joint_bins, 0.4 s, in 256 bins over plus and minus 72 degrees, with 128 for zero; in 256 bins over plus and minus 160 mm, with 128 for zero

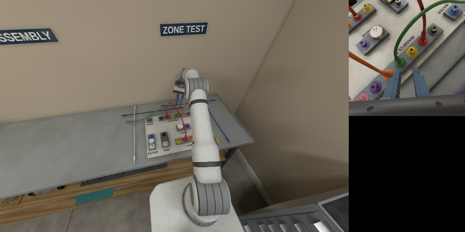R joints 10 60 52 15 101 -150, 664 -49 101, -48 34 -81, 65 76 -7, 21. Torso joints 462. Base. Head -13 46. Camera 3 132 675, 68 -16 -72, -22 -97 0

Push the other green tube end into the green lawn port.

124 123 137 138 117 181 49 128 128 128 128 128 128
